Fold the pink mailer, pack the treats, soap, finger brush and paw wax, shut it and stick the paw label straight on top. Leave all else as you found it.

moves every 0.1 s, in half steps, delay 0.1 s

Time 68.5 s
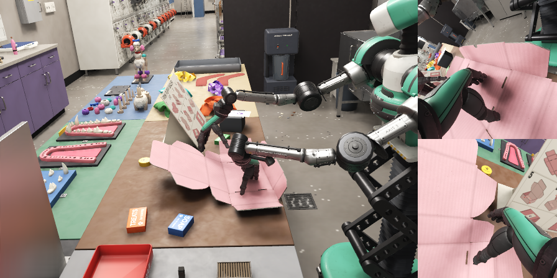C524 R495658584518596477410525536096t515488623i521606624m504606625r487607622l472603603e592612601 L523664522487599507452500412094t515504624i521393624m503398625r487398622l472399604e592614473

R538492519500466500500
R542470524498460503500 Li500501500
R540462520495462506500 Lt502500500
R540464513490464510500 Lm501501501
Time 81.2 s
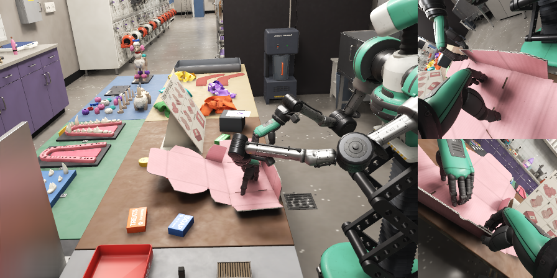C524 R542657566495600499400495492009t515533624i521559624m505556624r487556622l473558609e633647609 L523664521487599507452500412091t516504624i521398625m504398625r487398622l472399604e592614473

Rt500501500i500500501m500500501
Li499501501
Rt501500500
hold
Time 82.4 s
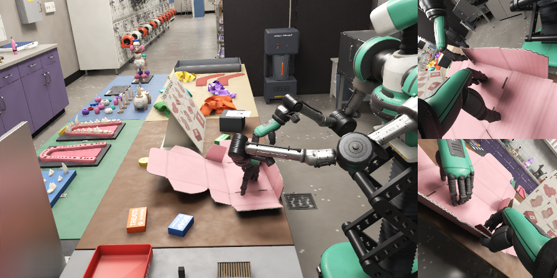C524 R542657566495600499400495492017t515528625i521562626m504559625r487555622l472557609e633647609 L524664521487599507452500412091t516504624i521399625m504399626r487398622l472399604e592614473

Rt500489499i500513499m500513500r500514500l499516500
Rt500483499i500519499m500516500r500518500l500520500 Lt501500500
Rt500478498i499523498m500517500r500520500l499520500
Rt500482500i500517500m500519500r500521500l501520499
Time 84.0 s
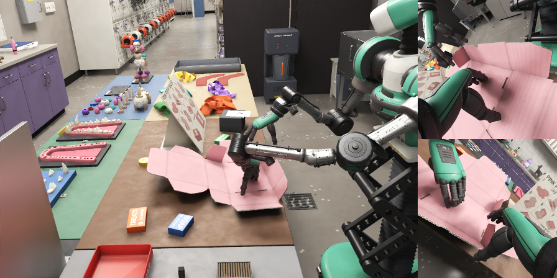C524 R541650570495600499400495493095t515492624i521602625m504602625r487602622l472600604e630646610 L524664522488599507452500412092t516504624i521398625m504398625r487398622l472399604e592614473

R488472506503482502500 Lt501500500
R484486501505470504500
R481494498506462502500 Li501500500m500501501
R482494497503460502500
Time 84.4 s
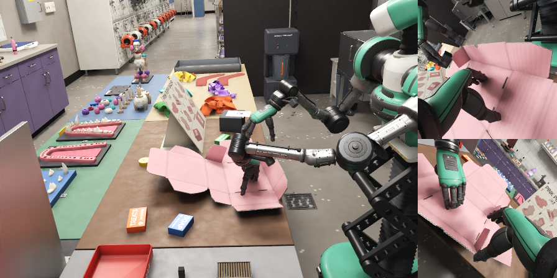C524 R539644571493600501403494479095t515492624i521602625m504602625r487602622l472600604e626643612 L524664522487599507452500412092t516505624i521398625m504398625r487398622l472399604e592614473

R481494498503460502500
R481494498505460504500 Li500501501
R482494497505462504500
R482492497505462504500 Lm499501501
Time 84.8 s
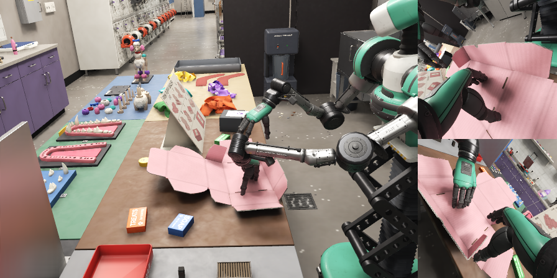C524 R535643571492600502412494452095t515492624i521602625m504602625r487602622l472600604e623640616 L524664522487599507452500412092t517505624i521399626m504398625r487398622l472399604e592614473

R482494497503460502500 Lt501499500i500501500
R481494498505460504500
R481494498505462504500
R481494498505462504500
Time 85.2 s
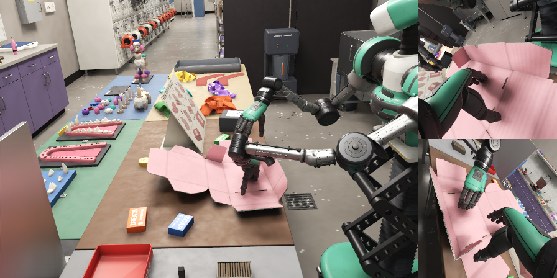C524 R532641570489599503429494430095t515492624i521602625m504602625r487602622l472600604e618637618 L524664522487599507452500412092t516505624i521399625m504398625r487398622l472399604e592614473

R482494497503460502500
R482494497503460502500 Li501502501
R482494497505460504500
R481494498506462502500 Lt502499501
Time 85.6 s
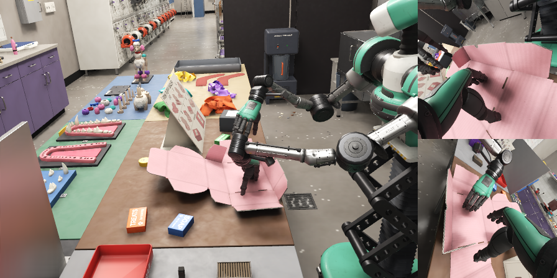C524 R529640570487599502451495413095t515492624i521602625m504602625r487602622l472600604e612632619 L524664522487599507452500412091t516505624i521399626m504398625r487398622l472399604e592614473

R481494498506462502500
R480494497505460504500
R481496495505460504500 Lt502499500i500501500
R480502497503462502500
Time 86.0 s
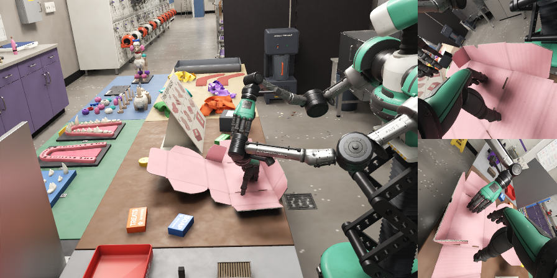C524 R526639569485599502473498404095t515492624i521602625m504602625r487602622l472600604e606626618 L524664522487599507452500412091t517505624i521400626m504398625r487398622l472399604e592614473

R478516496504462501500
R475534493504464501500 Li500501500
R472566491504472501500 Li500501500
R470594490502484497500 Li500500501
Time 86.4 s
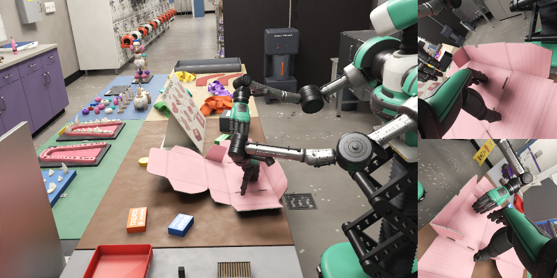C524 R521643568484599500502501400095t515492624i521602625m504602625r487602622l472600604e600620615 L524664522488599507452500413091t517505624i521399626m504398625r487398622l472399604e592614473

R470612490
R474606491500498497500
R484582495
R491550498 Li500499500
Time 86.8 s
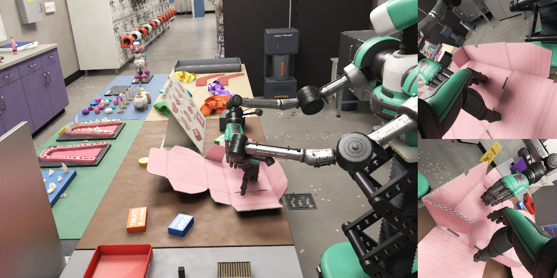C524 R516661567486599500507501400095t515492624i521602625m504602625r487602622l472600604e597619608 L524664522488599507451500413091t517505624i521400626m504398625r487398622l472399604e592614473

R497522500 Lt501499500
hold
R499512502 Li501499499
Lm500500501
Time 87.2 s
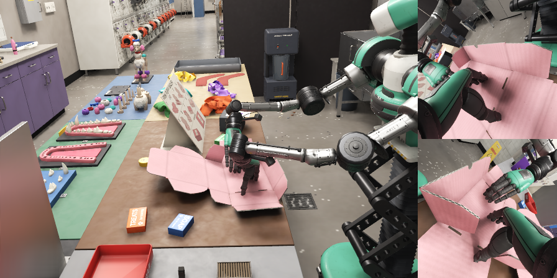C524 R516667566485599499508500400095t515492624i521602625m504602625r487602622l472600604e597619606 L524664522487599507452500412091t517505624i521399626m504398625r487398622l472399604e592614473

hold
Li501499500
hold
Ri500499500m499500501 Li500499500
hold
Rt500501501
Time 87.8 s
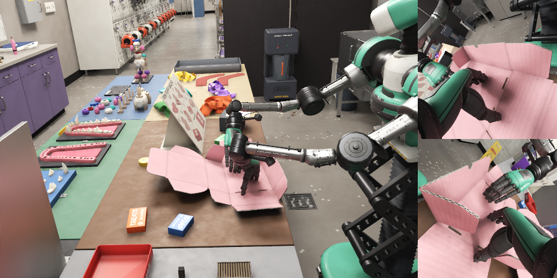C524 R516667566485599499508500400095t515491624i521602625m504602625r487602622l472600604e597619606 L524664522487599507452500412092t517505624i522398625m504398625r487398622l472399604e592614473

Lm500499500
Rt500502500 Li499500500
Li499501500
Ri501500500m499501500
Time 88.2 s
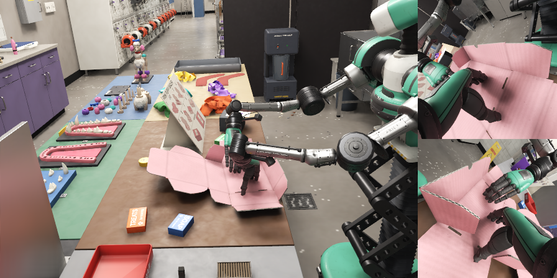C524 R516667566485599499508500400094t515492624i521602625m504601625r487602622l472600604e597619606 L524664522487599507452500412092t517505624i521397625m504398625r487398622l472399604e592614473

hold
R499512502504502498500 Li500502501
Rt500500501m500501501 Lm501500501
Li500503501
Ri501499501 Li500503501
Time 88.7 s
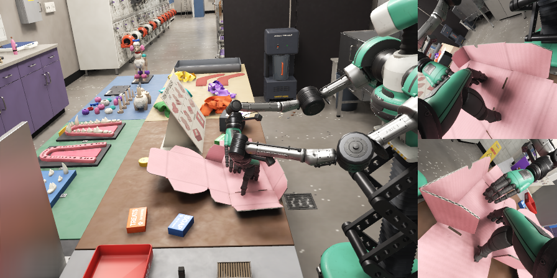C524 R516667566486599499507500400094t515493624i521602625m504602625r487602622l472600604e597619607 L524664522487599507452500412092t517505624i521398625m504398625r487398622l472399604e592614473

Li500503501
hold
hold
Ri500499500m500501500
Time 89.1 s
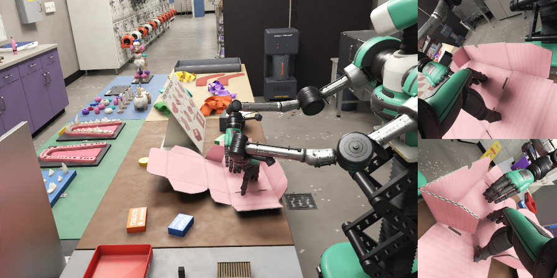C524 R516666566485599499507500400095t515492624i521602626m504602625r487602622l472600604e597619607 L524664522487599507452500412091t517505624i521399626m504398625r487398622l472399604e592614473

L498504499497498500500t501500500i500501500m501498501r500498500l500499499
L495472496497490498500t501503499i500497499m501494501r500495500l500497498
L490446493498480496500t500505499i500496498m501493500
L484444488499470494500t498506499i500495498m500496499
Rt500501500 L484464485500464493500t497505500i500497499m499500499l499496498
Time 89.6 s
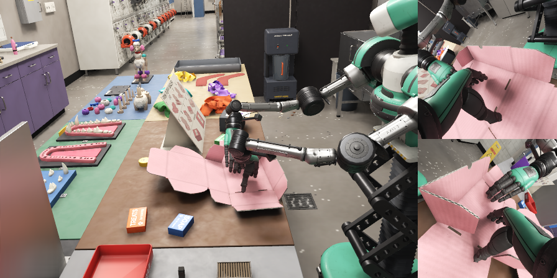C524 R515667566486599499507500400095t515492624i522602625m504602625r487602622l472600604e597619607 L523661521488599506456500410095t518506623i521398625m505395626r487395622l473400604e592613471

L482478484500462490500
L482484484500462490500
Ri499498501 L482484484502462491500
L482484481502462491500
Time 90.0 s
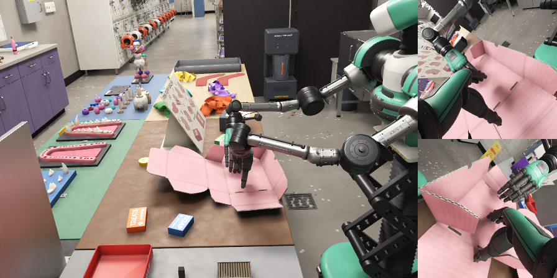C524 R515667566486599499507500400095t515492624i521602625m504602625r487602622l472600604e597619607 L520653518493600503482502402096t515513623i521394624m504393625r487393622l472396602e593613467

L482484484502462491500
L482486484502462491500
L482484484500460493500
L482484484499462492500
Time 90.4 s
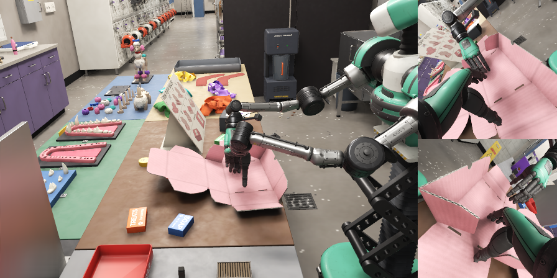C524 R516667566486599499507500400095t515491624i521602626m504602625r487602622l472600604e597619607 L517649515498600503509504400096t515512623i521394624m504393625r487393622l472396602e595614464

L482484484499462492500
Ri500499500 L482484484502462491500e505494481
L482484484502462491500
L482484484502462491500
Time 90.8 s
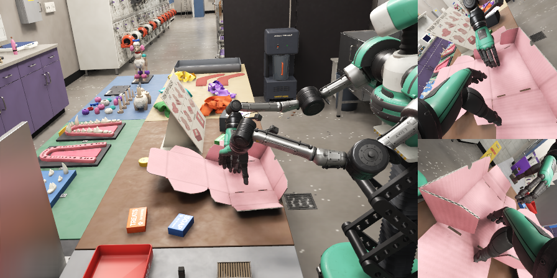C524 R516667566486599499507500400095t515491624i521601626m504602625r487602622l472600604e597619607 L514646511503600504536502407096t515512623i521394624m504393625r487393622l472396602e596614461

Rm500501501 L482486484500462493500
Rt500502501i500501499 L482490484500462493500
Ri500501499 L483494482500462490500
Ri500502499 L483496482500460490500
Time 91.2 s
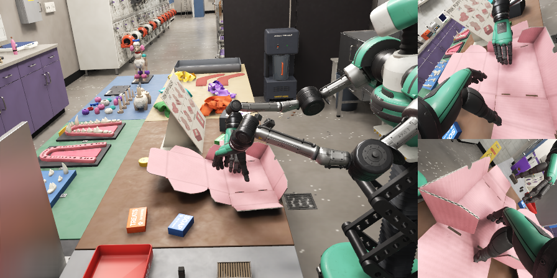C524 R516667566486599499507500400094t515491624i521600626m504602625r487602622l472600604e597619607 L511643508507600506556501417096t515512623i521394624m504393625r487393622l472396602e597613458

Ri500502498 L481498483500460493500
Ri500503498 L482500484500462493500
Ri501505497 L483502482502462491500
Ri501506497 L483502482500462490500
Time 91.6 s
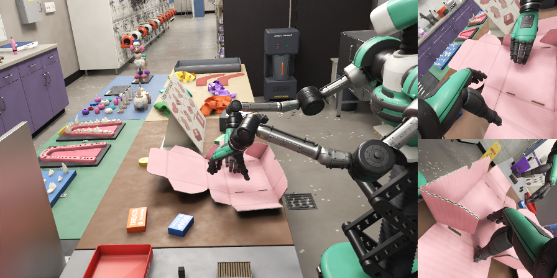C524 R516666566486599499507500400094t515492624i521600626m504601626r487602622l472600604e597619607 L508642505511599509577498436096t515512623i521394624m504393625r487393622l472396602e597613457

Ri501507496 L482502484500462490500
Ri500508496m499501500 L482502484499462492500
Ri500507496 L482502484500462493500
Ri500500501 L483502482500462493500
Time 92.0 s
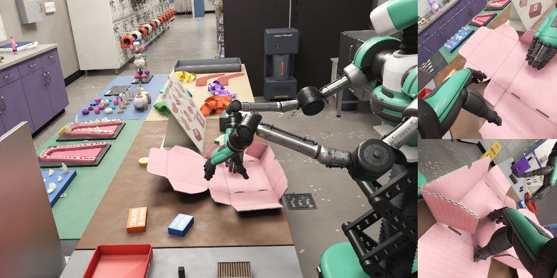C524 R515667566486599499507500400096t515492624i521606623m504602625r487602622l472600604e597619607 L505642501515598514592492462096t515512623i521394624m504393625r487393622l472396602e597612457

Ri500495503 L483502482502462491500
Rt501502500i500493503 L482502484500462490500
L482502484500462490500
Ri500497501 L485502486500466493500
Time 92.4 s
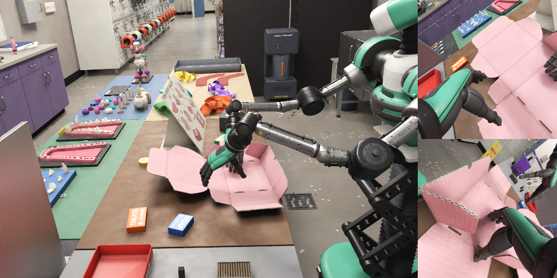C524 R516667566485599499507500400096t515492624i521605625m504602625r487602622l472600604e597619607 L502642498516597519598486487096t515512623i521394624m504393625r487393622l472396602e596611458

Rt501502501i500497501 L492502491500480497500
L495502496498492499500
Rt501503501i500497501m500501501
Ri500497501
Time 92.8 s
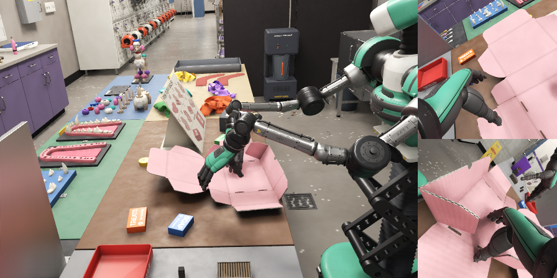C524 R516667566486599499508500400096t515492624i521603625m504602625r487602622l472600604e597619607 L500642496516596522599483503096t515512623i521394624m504393625r487393622l472396602e595611459

hold
Ri500496501
hold
Rm499501501 L497504500
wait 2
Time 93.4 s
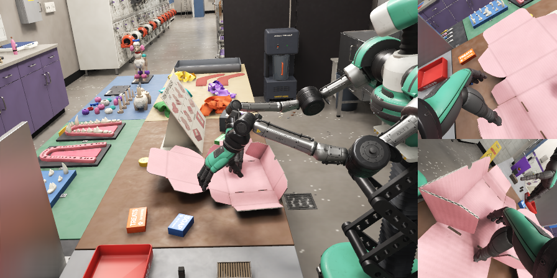C524 R515666566485599499507500400095t515492624i521602625m504602625r487602622l472600604e597619607 L500642496516596521599483503096t515512623i521394624m504393625r487393622l472396602e595611459

Rt500503501i499497501
hold
hold
L496524502498502496500
Ri500498500 L494558505493502490500
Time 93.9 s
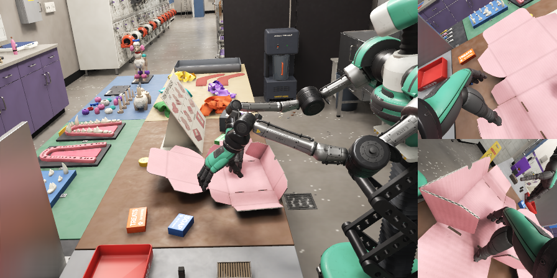C524 R516666566486599499508500400094t515492624i520601626m504602626r487602622l472600604e597619607 L500642496516596521599483503096t515512623i521394624m504393625r487393622l472396602e595611460

Ri500501500 L494584508489502484500
Rt500507502i500498501m500499500 L495586506489502484500
Rt500511502i500496501m500497500 L511560506491502488500
Rt500510502i500496501 L532520504495500496500
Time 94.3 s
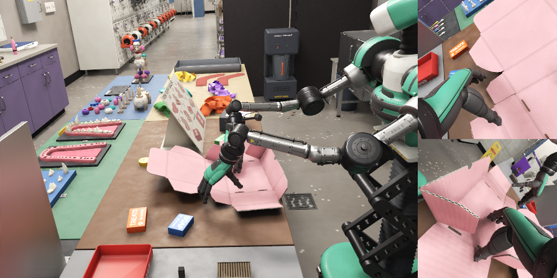C524 R516666566485599499508500400094t515492624i520602625m504602626r487602622l472600604e597619607 L500654497523596516597476503096t515512623i521394624m504393625r487393622l472396602e592611466

Rt500511502i500496501 L546484502500498503500
Rt501509502i500498501 L546466502505498506500e535520444
Rt501506501i501500500 L540464513511500508500
Rt501503501i500501500m500499500 L538470526513500510500
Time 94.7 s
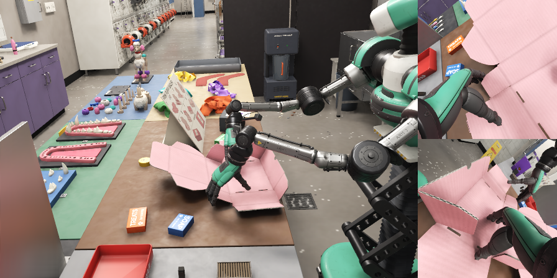C524 R516666566486599500507501400088t514496625i520599626m504601625r487602622l472600604e597619606 L507655498524596515597476504096t515512623i521391623m504393625r487393622l472396602e597615460

Rt501500500 L531480541511498508500i501504502
Rt501499500m500501500 L522486554505498506500i502505502
Ri500501500 L510496563502500504500i502506502
Rt501498500 L499508567i502506502
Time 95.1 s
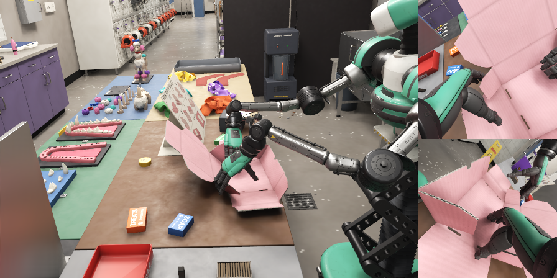C524 R515666566486599500507501400088t514497625i521600626m504600625r487602622l472600604e597619606 L513650503517596522598482504096t515512623i520391623m504393625r487393622l472396602e602619455

L489514564
Rt501500500i501500500 L483514562
L482522559i503496499
L483530552i503494498
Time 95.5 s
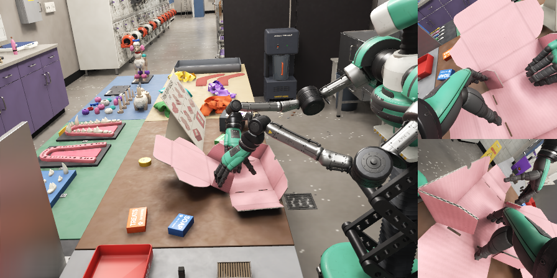C524 R515666566486599500507501400089t514496625i521600626m504600625r487602622l472600604e597619606 L512652517516596522598483504096t515512623i520401626m504393625r487393622l472396602e599619462

Rt501500500i500501500 L488526536i502492498
Rt501499500 L492514517i500494498
L496504502i499496499
Rt501498500i500501500
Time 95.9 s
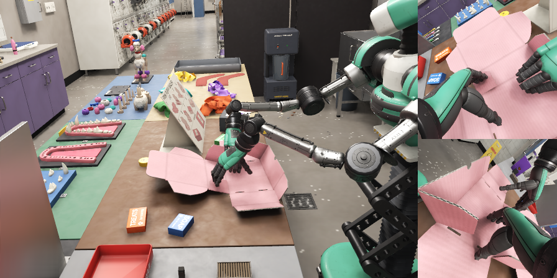C524 R515666566486599500507501400089t514496625i521600626m504600625r487602622l472600604e597619606 L510656524516596522598483503096t515512623i523396625m504394625r487393622l472396602e597620469

hold
L502492494t500496501i499503501m500504500r500504500l500503502
Rt501500500i500499500 L517460475t500491502i499505501m500510500r500510500l500507504
Rt501501500 L530430450t500490501m500505500r500510500l500507504
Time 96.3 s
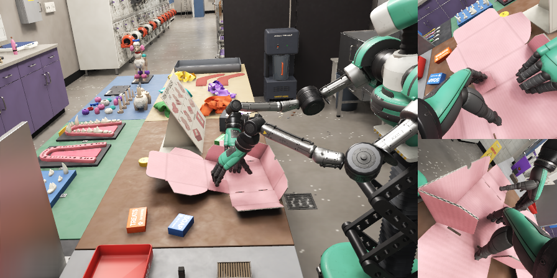C524 R515666566486599500507501400089t514495625i521600626m504600625r487602622l472600604e597619606 L510655524516596522598483503096t515512623i521396625m504394625r487394622l472396602e597620468

Rt501500500i500501500 L536420429t500494500i500504500m500505500r500504500l500504502
L540436417499502502500t500497500i500504500m500503500r500502500l500502501e528488423
Rt501499500 L548468411498506506500r500501500
L559502409497512510500t500495501i500501500
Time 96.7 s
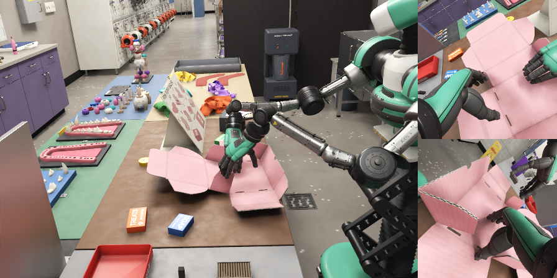C524 R515666566486599500507501400089t514495625i521600626m504600625r487602622l472600604e597619606 L517642512515597522599484503085t515502624i521402626m504402625r487402622l472403606e601618456

Ri500502500 L567532415498516516500t500500499i500499500r500499500
L574548426497516520500t500498500i501500500m500501500r500501500
L585552441499516524500t500503500i500501500
L594548459499516527500t500502500
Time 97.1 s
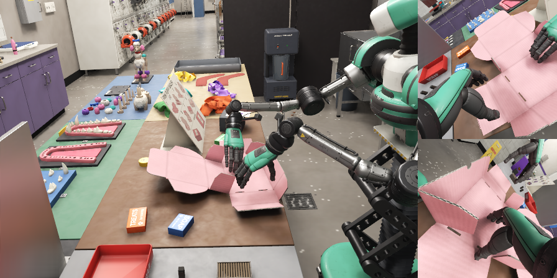C524 R515666566486599500507501400090t514495625i521601626m504600625r487602622l472600604e597619606 L528644497507598519600494496081t515500624i521403626m504404625r488403622l472403606e619620437

L603544477501516528500t500501500
L603540490503514530500e614426429
Rt501498499 L595536497504512528500e586404440
L586532500502510527500e555390451
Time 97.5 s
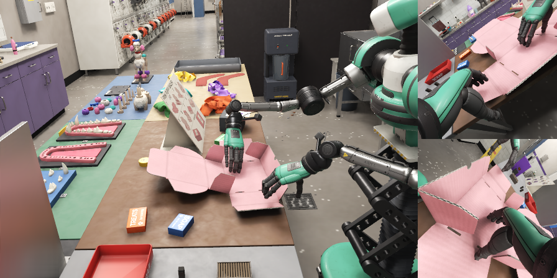C524 R515666566486599499507501400090t514495625i521601626m504600625r487602622l472600604e597619606 L549654489487597519597516484082t515502625i521405626m504405625r488404622l472403606e644612421

L578530504502508524500e534408468
L570530510502504527500e537458488
L562530514503498530500
L552526514500492533500
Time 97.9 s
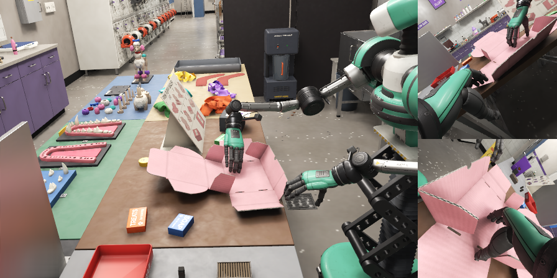C524 R515666566486599500507501400091t514495624i521601626m504600625r487602622l472600604e597619606 L565660491470593522591535478082t515501625i521405626m504405625r488404622l472403606e654595414

Rt501498500 L545526514499486534500
L534524521496480535500
L528524529496476532500
Rm500501500 L517518541492472527500
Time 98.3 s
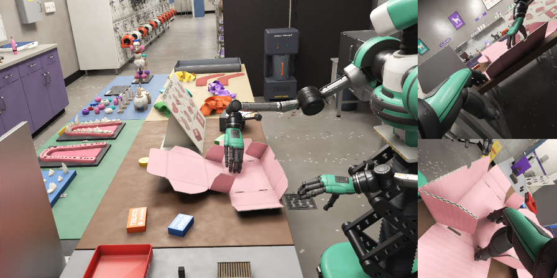C524 R515666566486599499507501400092t514494624i521601625m504600625r487602622l472600604e597619607 L574664494447583518582555485082t515501625i521405626m504405625r488404622l472403606e677613424

L508512549491468521500
L501504538493478512500
hold
hold
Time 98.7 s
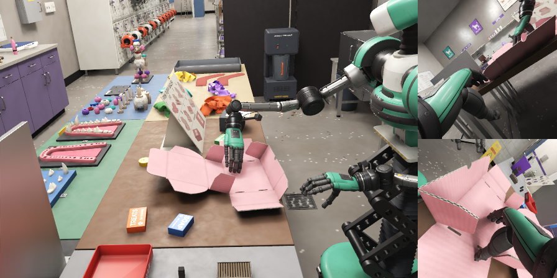C524 R515666566486599499507500400092t514494625i520601625m504600625r487602622l472600604e597619606 L576666501434575504575567497082t515501625i521405626m504405625r488404622l472403606e691630446

hold
L497500500
hold
hold
hold
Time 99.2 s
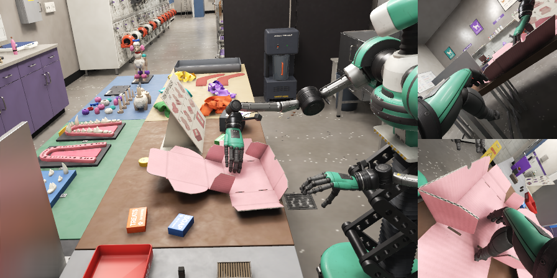C524 R515666566486599499507500400092t514494625i521601625m504600625r487602622l472600604e597619606 L576666502433574503574567497082t515501625i521405626m504405625r488404622l472403606e690630446

L476512505500488497500
L452522511500478493500
L434518510501480483500
L432504504502490474500
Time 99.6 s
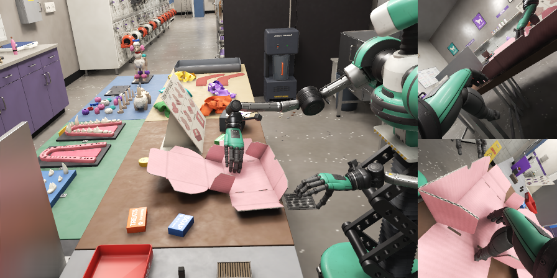C524 R515666566486599499507500400092t514494625i520601625m504600625r487602622l472600604e597619607 L570669503435576497576565504082t515501625i521405626m504405625r488404622l472403606e688636452

L437488497502498471500
L444478498502502474500
L449472504503502477500
L452468511503500477500m500499500e413518502
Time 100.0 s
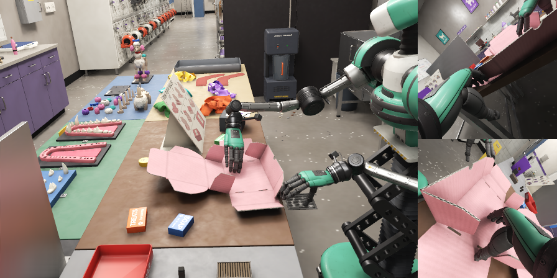C524 R515666566486599499507501400092t514494625i520601625m504600625r487602622l472600604e597619607 L559667502450587496586550507082t515501625i521405626m504405625r488404622l472403606e674643455

L454468521502500474500e409518514
L458468526502502471500
L463468535503502472500
L470470540501502476500i501499499
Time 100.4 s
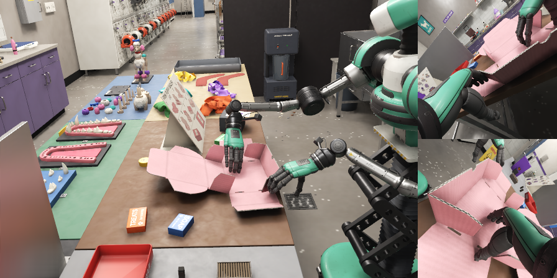C524 R515666566486599499507501400092t514494625i520601625m504600625r487602622l472600604e597619606 L551661506467594497594533507081t515501625i520406626m504404625r488404622l472403606e657647458

L477474547501500478500i501499499
L484482548501500483500
L493488532501500488500i501498500
L498496513
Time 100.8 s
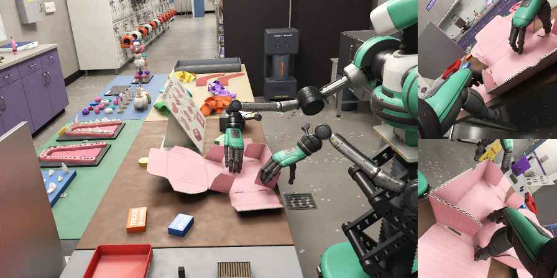C524 R515666566486599499507501400092t514494625i520602625m504600625r487602622l472600604e597619606 L547657514479598498597521508082t515501625i521405625m504404625r488404622l472403606e642649468

hold
hold
L496498509500500497500t500496500i500505500m500505500r500504500l500504502
L495496519499500494500
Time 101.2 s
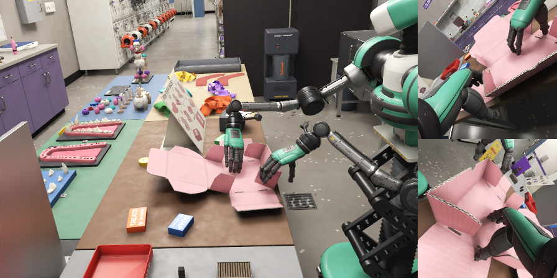C524 R515666566486599499507500400092t514494625i520602625m504600625r487602622l472600604e597619606 L547656516481598499598519507082t515501625i522404625m504404625r488404622l472403606e641649469

L493494525500500493500t500496500i500505500m500505500r500504500
L495494526502500491500t500496500i500505500m500505500r500504500l501504501
L496494522502502491500t500496500i500506500m500505500r500504500e472494514
L499496522500502490500t500496500i500505500m500505500r500504500l500506501e471492505
